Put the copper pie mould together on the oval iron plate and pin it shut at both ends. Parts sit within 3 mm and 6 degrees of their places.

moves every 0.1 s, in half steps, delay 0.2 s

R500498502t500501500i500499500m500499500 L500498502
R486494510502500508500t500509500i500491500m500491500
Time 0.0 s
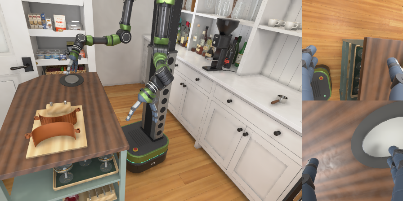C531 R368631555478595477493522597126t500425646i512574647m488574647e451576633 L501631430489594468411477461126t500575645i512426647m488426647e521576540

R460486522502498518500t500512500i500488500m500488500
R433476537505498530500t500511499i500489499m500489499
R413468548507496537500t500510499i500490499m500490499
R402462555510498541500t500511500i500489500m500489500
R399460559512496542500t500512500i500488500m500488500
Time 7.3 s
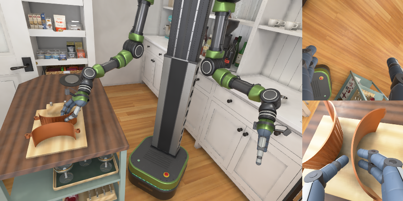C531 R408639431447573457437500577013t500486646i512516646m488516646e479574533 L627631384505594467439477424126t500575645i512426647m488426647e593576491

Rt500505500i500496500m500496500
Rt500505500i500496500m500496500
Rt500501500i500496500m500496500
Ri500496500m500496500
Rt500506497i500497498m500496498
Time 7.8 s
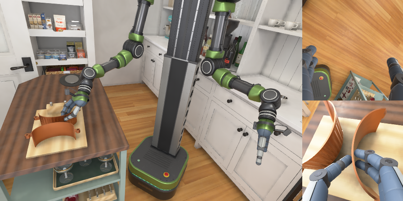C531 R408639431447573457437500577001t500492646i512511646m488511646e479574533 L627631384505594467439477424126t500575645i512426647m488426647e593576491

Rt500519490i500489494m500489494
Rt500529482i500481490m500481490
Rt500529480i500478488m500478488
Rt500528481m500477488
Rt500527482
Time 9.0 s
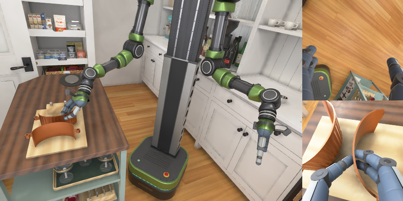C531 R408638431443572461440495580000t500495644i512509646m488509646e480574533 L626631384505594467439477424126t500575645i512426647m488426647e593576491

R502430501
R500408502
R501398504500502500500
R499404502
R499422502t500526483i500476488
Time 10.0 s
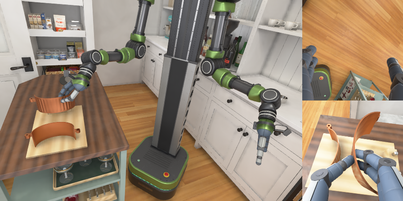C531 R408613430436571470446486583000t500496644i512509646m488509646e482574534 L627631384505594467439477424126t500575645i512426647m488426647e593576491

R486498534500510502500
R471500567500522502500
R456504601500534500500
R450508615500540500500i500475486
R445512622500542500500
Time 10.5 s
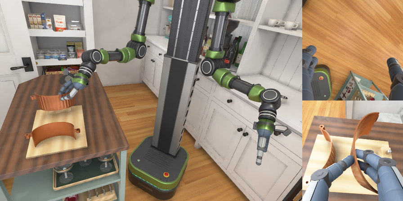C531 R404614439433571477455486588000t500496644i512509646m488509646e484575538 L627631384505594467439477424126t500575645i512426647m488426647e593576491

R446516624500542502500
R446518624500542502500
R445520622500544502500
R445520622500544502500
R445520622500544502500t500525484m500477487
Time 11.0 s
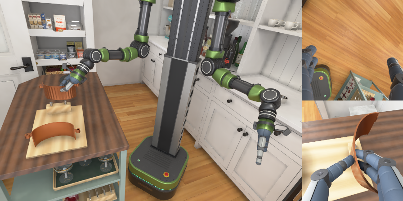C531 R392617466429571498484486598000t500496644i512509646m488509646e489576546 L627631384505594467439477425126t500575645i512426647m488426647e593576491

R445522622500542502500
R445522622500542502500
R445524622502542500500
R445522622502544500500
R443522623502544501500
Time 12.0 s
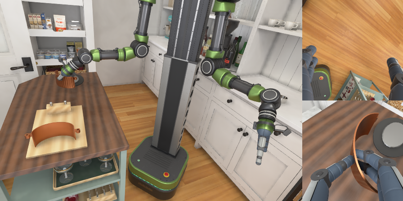C531 R368628518442570541545486588000t500496644i512509646m488509645e486576547 L626631384505594467439477425126t500575645i512426647m488426647e593576491

R443522623502544500500
R443522623502544500500
R445524622500542500500t500525485i500474485
R448522617500540502500
R455516603500534502500
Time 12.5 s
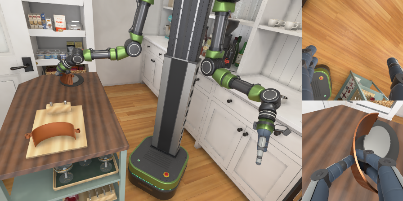C531 R356633545458570558571485569000t500496644i512509646m488509645e474574546 L626631384505594467439477425126t500575645i512426647m488426647e593576491

R466512582502528500500
R479506550502518500500
hold
hold
hold
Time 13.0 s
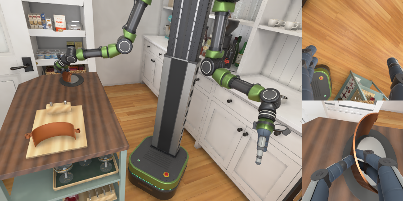C531 R349636561469570565582485555000t500495644i512509646m488509645e463571546 L626630384505594467439477425126t500575645i512426647m488426647e593576491

hold
hold
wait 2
R502496500
hold
hold
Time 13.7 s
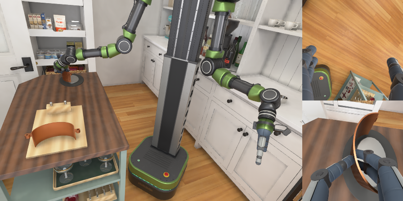C531 R349636561469570565582485555000t500495644i512509646m488509645e463571546 L626631384505594467439477425126t500575645i512426647m488426647e593576491

Rt500524486i500474484
R502498501
R502500501
R502506501501502498500
R505512503505504497500
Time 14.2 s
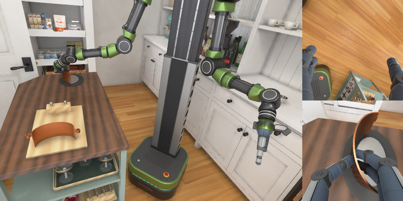C531 R349636561469570565582485555000t500495644i512509646m488509645e463571546 L626631384505594467439477425126t500575645i512426647m488426647e593576491

R505516503
R505514503
R507512502
R507508502
R509506502
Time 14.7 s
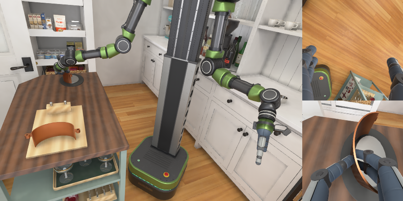C531 R349639561472568567583483553000t500495644i512509646m488509645e461571546 L626631384505594467439477425126t500575645i512426647m488426647e593576491

R507502502
hold
hold
hold
Rt500518490i500479489m500482491
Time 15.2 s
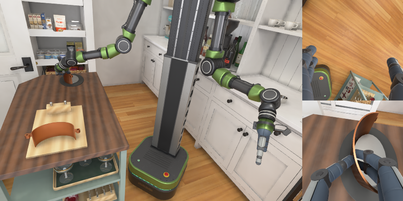C531 R350640561472568567583483553000t500495644i512509646m488509645e462571546 L626631384505594467439477425126t500575645i512426647m488426647e593576491

R502496501t500506497i500493497m500494497
Rt500499500i500501500m500501500
R502488501t500498500i500502500m500502500
R502460500500498500500t500497500i500503500m500503500
R504430493498494500500t500497500i500503500m500504500
R514414464498482500500t500485500i500512500m500512500
R529416431496472501500t500482501i500514500m500515501
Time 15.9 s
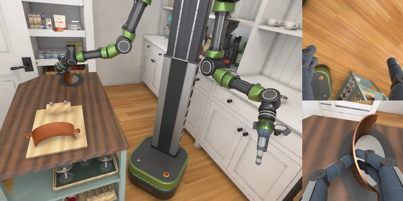C531 R350637561471568567583483553003t500492644i512512646m488512646e464572546 L626631384505594467439477425126t500575645i512426647m488426647e593576491

R538434400497466503500i500511500m500511501
R542452385497464503500
R545470378497464503500t500497500m500502500
R544478376496464501500
R544486376494464501500
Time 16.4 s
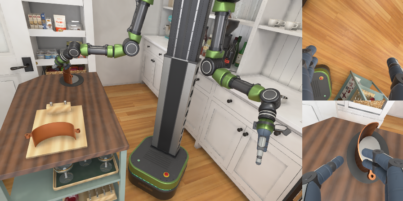C531 R356622543457569558570485570035t500474645i512526647m488526647e477575546 L627631384505594467439477424126t500575645i512426647m488426647e593576491

R544490376494462501500
R544494374494462501500
R544496374495462503500
R544498374495464503500
R546502376494464501500
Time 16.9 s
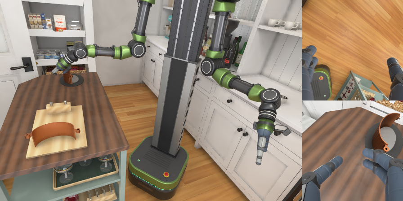C531 R366619516442570541548488587037t500473645i512526647m488526647e484576546 L626631384505594467439477424126t500575645i512426647m488426647e593576491

R544502376496462501500
R544502374494462501500
R542504375494462501500
R542506375494462501500
R542508377494462501500
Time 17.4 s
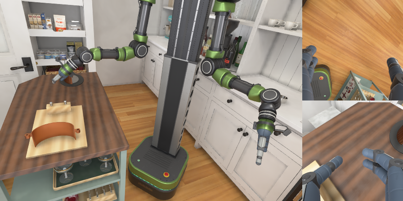C531 R375620488432570522523492597037t500473645i512526647m488526647e486576545 L627631384505594467439477424126t500575645i512426647m488426647e593576491

R542508377494462501500
R544508376494464501500
R542508375494464501500
R542510375494462501500
R542510375495462503500
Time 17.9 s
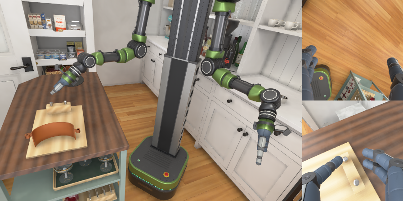C531 R384622460428570500496495600037t500473645i512526647m488526647e483575539 L627631384505594467439477424126t500575645i512426647m488426647e593576491

R542512377494462501500
R542512377494462501500
R540512377494462501500
R539512381494464501500
R533510399496470501500
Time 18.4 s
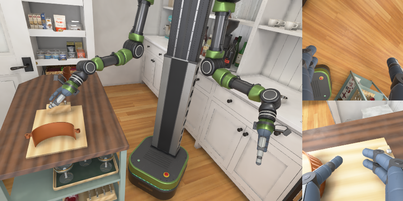C531 R393624432430568478469498595037t500473645i512526647m488526647e477573529 L627631384505594467439477424126t500575645i512426647m488426647e593576491

R528508421496476501500
R517504453498484500500
hold
hold
hold
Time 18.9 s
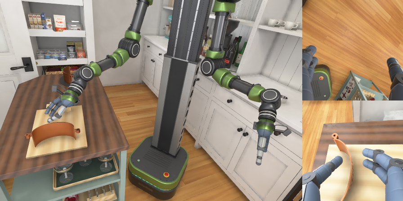C531 R400627413435567464452500588037t500473645i512526647m488526647e473569520 L627631384505594467439477424126t500575645i512426647m488426647e593576491

hold
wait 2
R499498502
hold
hold
R499518502t500505500i500495500m500495500
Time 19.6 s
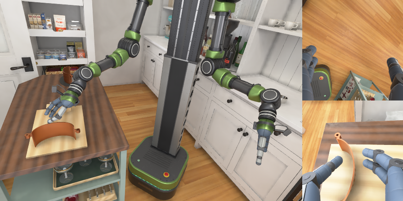C531 R399626413435567464451500587037t500473645i512526647m488526647e473569520 L627631384505594467439477424126t500575645i512426647m488426647e593576491

R499536502
R499554502t500505500i500495500m500495500
R499556502t500505500i500495500m500495500
R501548504t500505500i500495500m500495500
R501536504t500505500i500495500m500495500
R501520504t500505500i500495500m500495500
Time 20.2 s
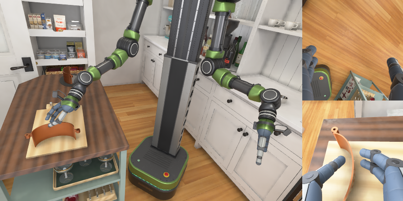C531 R399635413435567464451500587023t500480645i512520647m488520647e471567517 L627631384505594467439477424126t500575645i512426647m488426647e593576491

Rt500505500i500495500m500495500
R500500502t500505500i500495500m500495500
Rt500505500i500495500m500495500
Rt500505500i500495500m500495500
Rt500505500i500495500m500495500
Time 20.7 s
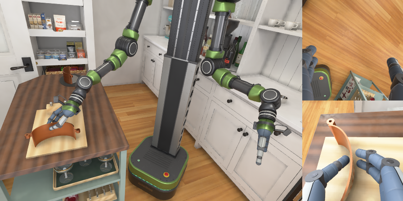C531 R399639413435567464451500587008t500487645i512513647m488513647e470567515 L627631384505594467439477424126t500575645i512426647m488426647e593576491

Rt500505500i500495500m500494500
Rt500501500i500497500m500497500
Rt500511494i500491496m500491496
Rt500523486i500483490m500483490
Rt500530480i500477486m500476486
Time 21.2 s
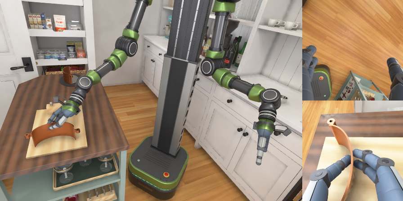C531 R399639413435567464451500587000t500491646i512508647m488508648e470567515 L627631384505594467439477424126t500575645i512426647m488426647e593576491

Rt500528481
R500492502500502500500i500477487
R500486502502506501500t500527482
R502482501504508501500
R502474500504510501500
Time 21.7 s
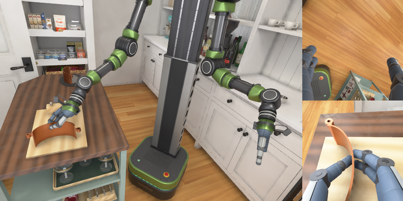C531 R399639413435567464452500588000t500494644i512507646m488507646e470567515 L627631384505594467439477424126t500575645i512426647m488426647e593576491

R502456500
R500430502
R501408504
R501398504
R501404504
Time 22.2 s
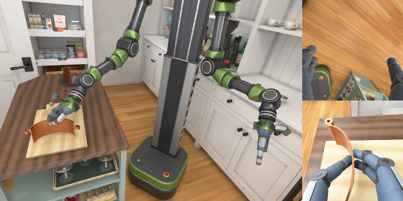C531 R399630413433567469456497590000t500494644i512507646m488507646e473568518 L627631384505594467439477424126t500575645i512426647m488426647e593576491

R501422504
R499450502
hold
hold
hold
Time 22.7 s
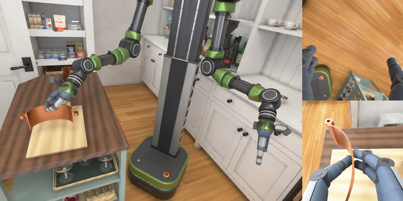C531 R399614413433567469456497590000t500494644i512507646m488507646e474570520 L627631384505594467439477424126t500575645i512426647m488426647e593576491

hold
R489484529500508500500
R475472559500518500500
R467464592500526500500
R469466610500528500500
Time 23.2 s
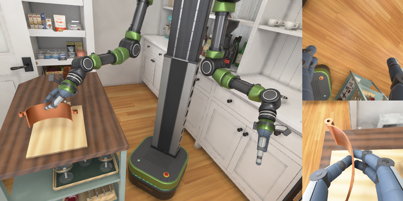C531 R397612417432567472460497591000t500494644i512507646m488507646e475570522 L627631384505594467439477424126t500575645i512426647m488426647e593576491

R474474623500530500500
R477480627500532500500t500526483m500476486
R480486628500532500500
R484490629500532500500
R486492629500532500500
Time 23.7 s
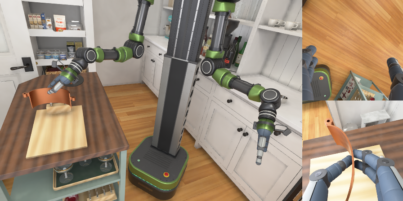C531 R391606442427568487480497598000t500494644i512507646m488507646e481574535 L627631384505594467439477424126t500575645i512426647m488426647e593576491

R488494630500532500500
R488498630500532500500
R488500630500532500500
R488502630500534500500
R488504630500532500500
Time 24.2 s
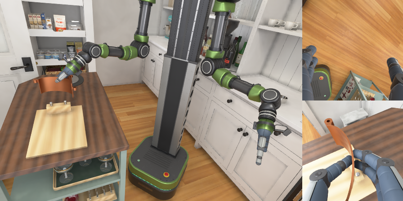C531 R388606470427568504503498600000t500494644i512507646m488507646e490576547 L627631384505594467439477425126t500575645i512426647m488426647e593576491

R490506630500532500500
R492508629500532500500
R492510629500532500500
R490512630500532500500
R490514630500532500500
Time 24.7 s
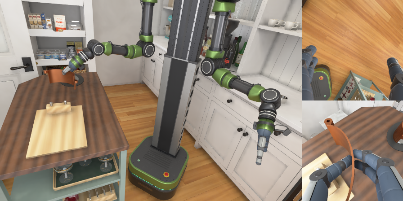C531 R386607498430568521527498596000t500494644i512507646m488507646e499576555 L627631384505594467439477425126t500575645i512426647m488426647e593576491

R490516630502532500500
R492518629502532500500
R490522630502532500500
R490524628500532500500
R490526628500532500500
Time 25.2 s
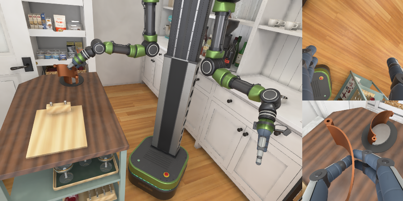C531 R384611526437569537548498587000t500494644i512507646m488507646e506575556 L627631384505594467439477425126t500575645i512426647m488426647e593576491

R489530626500532500500
R489532626500532502500
R487538625500532500500
R486540623500532500500t500526484m500475485
R484546621500532500500
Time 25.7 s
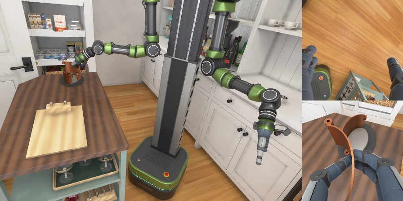C531 R381618553447569550568498574000t500494644i512507646m488507646e507575553 L627631384505594467439477425126t500575645i512426647m488426647e593576491

R483554617502532500500
R480562612502532500500
R477570600500530500500
R478566579500526500500
R481558558500520500500
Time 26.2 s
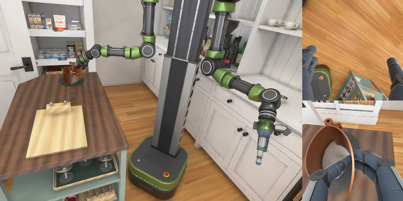C531 R378630578461569561583497556000t500494644i512507646m488507646e499576550 L626631384505594467439477425126t500575645i512426647m488426647e593576491

R487538532500512500500
hold
hold
hold
hold
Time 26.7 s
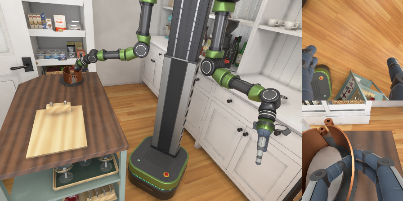C531 R375638585467569565588497548000t500494644i512507646m488507646e492576550 L626631384505594467439477425126t500575645i512426647m488426647e593576491

hold
hold
R502500501
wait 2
R502502500502502500500
R501508498504502499500
R497510497
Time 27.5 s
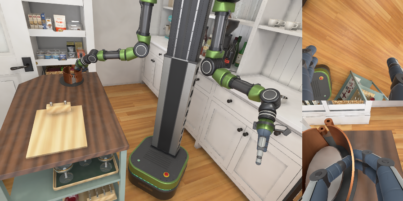C531 R375638585467569565588497548000t500494644i512507646m488507646e492576550 L626631384505594467439477425126t500575645i512426647m488426647e593576491

R496508499504500499500
R493502498
R493500498
R488498495
R486498495
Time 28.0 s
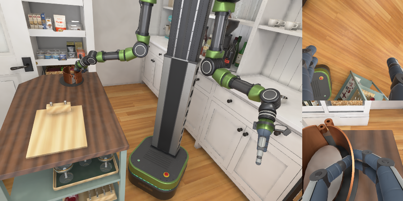C531 R374640584468567567588495547000t500494644i512507646m488507646e490576550 L626631384505594467439477425126t500575645i512426647m488426647e593576491

R484500494498500500500
R485500496
R486500495
R489498497498500500500
R493500498
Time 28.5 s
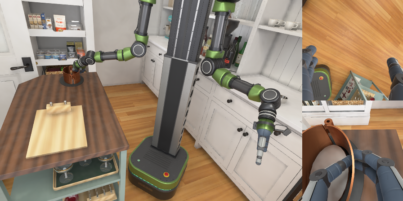C531 R371640583468568566588495547000t500494644i512507646m488507646e487576551 L626631384505594467439477424126t500575645i512426647m488426647e593576491

R494500499
R498500500498500500500
Rt500525485i500476487
hold
hold
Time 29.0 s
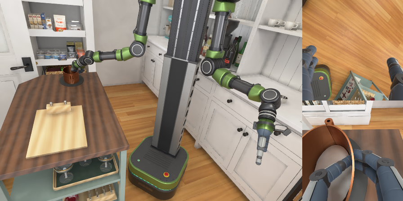C531 R369640582468568566588496547000t500494644i512507646m488507646e485576551 L626631384505594467439477425126t500575645i512426647m488426647e593576491

R500498502t500513493i500487494m500486493
Rt500501500i500499500m500499500
R500496502t500499500i500501500m500501500
R500490500t500498500i500503500m500503500
R502464493498498499500t500497499i500503499m500503499
R504436483495496497500t500492500i500508500m500508500
R512424448490492492500t500483501i500516500m500516500
R518432413487488487500t500484501i500516500m500515500
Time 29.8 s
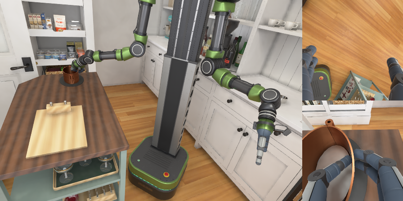C531 R369637582468569565588496548004t500489644i512511646m488511646e487576550 L626631384505594467439477424126t500575645i512426647m488426647e593576491

R524444385484484483500i500510500
R525456375481482482500
R527464372481482482500
R524468371479482482500
R524472371479482482500
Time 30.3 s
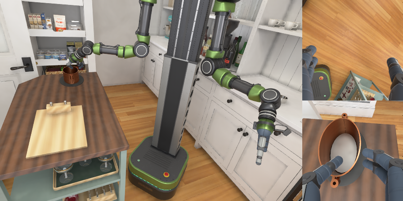C531 R374624561469578554582493557037t500472645i512526646m488527646e491576550 L627631384505594467439477424126t500575645i512426647m488426647e593576491

R524474369479482482500
R526478368481482482500
R526482368481482482500
R526488368479482480500
R523492367479482480500
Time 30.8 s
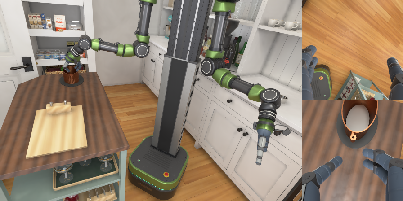C531 R379619532474588539572491568038t500472645i512527646m488527646e488576549 L626631384505594467439477424126t500575645i512426647m488426647e593576491

R524498369479484480500
R523502367479484482500
R524510369479482482500
R524518369479482482500
R525528373481482482500
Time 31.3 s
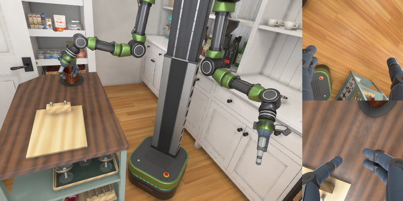C531 R385618503482596523562493578038t500472645i512527646m488527646e480575543 L626631384505594467439477424126t500575645i512426647m488426647e593576491

R524540377479482482500
R522556386479482482500
R519570399479484482500
R514574423482486486500
R510568448487488489500
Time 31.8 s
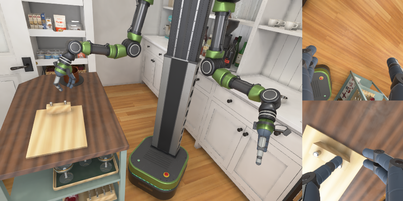C531 R390627476493599508550497587038t500472645i512527646m488527646e472573536 L627631384505594467439477424126t500575645i512426647m488426647e593576491

R506544474490492494500
hold
R500504500
hold
R500500502
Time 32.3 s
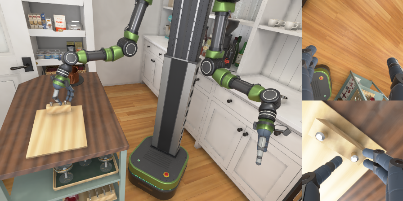C531 R392638466500600500544500590038t500472645i512527646m488527646e469572533 L626631384505594467439477424126t500575645i512426647m488426647e593576491

Rt500508500i500491500m500491500
Rt500516501i500488501m500488501
Rt500517500i500488500m500488500
Ri500491500m500491500
hold
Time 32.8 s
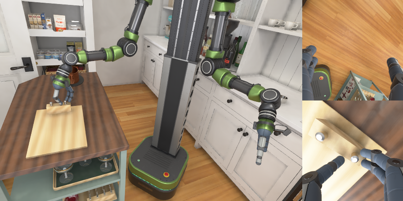C531 R392638466499600500544500590019t500483646i512518647m488519647e469572533 L626631384505594467439477424126t500575645i512426647m488426647e593576491

Rt500503500m500497500
Rt500504499i500495499m500496499
Rt500505499i500494499m500495499
Rt500506498i500493498m500493498
Rt500507497i500493497m500493498
